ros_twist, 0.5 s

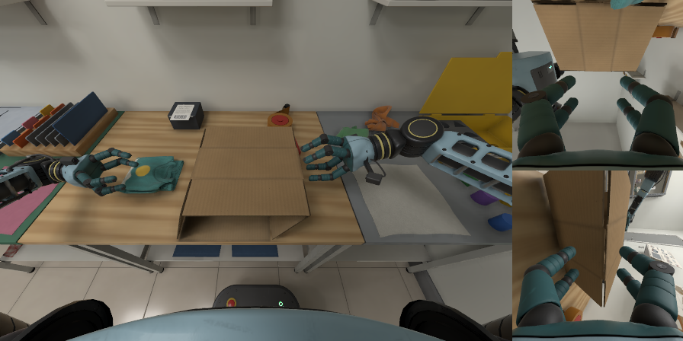R 411 -136 169, 0 92 -38, 0 38 92, 59, tips 19 -37 131, 19 38 131, -19 38 131, -19 -37 131. L 409 354 139, 0 -100 0, 100 0 0, 60, tips 18 38 131, 19 -38 131, -19 -38 131, -19 38 131. Base. Head 0 52. Camera 128 1 498, 62 0 -78, 0 -100 0

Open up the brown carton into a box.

right_twist: {linear: {x: 0.000, y: -0.008, z: -0.034}, angular: {x: 0.32, y: 0.00, z: 0.00}}
right_gripper: {position: 0.059}
right_thumb: {thumb_x: 0.000, thumb_y: 0.000, thumb_z: 0.000}
right_index: {index_x: 0.000, index_y: 0.000, index_z: 0.000}
right_middle: {middle_x: 0.000, middle_y: 0.000, middle_z: 0.000}
right_ring: {ring_x: 0.000, ring_y: 0.000, ring_z: 0.000}
left_twist: {linear: {x: 0.001, y: -0.090, z: -0.006}, angular: {x: 0.00, y: 0.00, z: 0.00}}
left_gripper: {position: 0.060}
left_thumb: {thumb_x: 0.000, thumb_y: 0.000, thumb_z: 0.000}
left_index: {index_x: 0.000, index_y: 0.000, index_z: 0.000}
left_middle: {middle_x: 0.000, middle_y: 0.000, middle_z: 0.000}
left_ring: {ring_x: 0.000, ring_y: 0.000, ring_z: 0.000}
cmd_vel: {linear: {x: 0.000, y: 0.000}, angular: {z: 0.000}}
head: {pan: 0.00, tilt: 0.00}
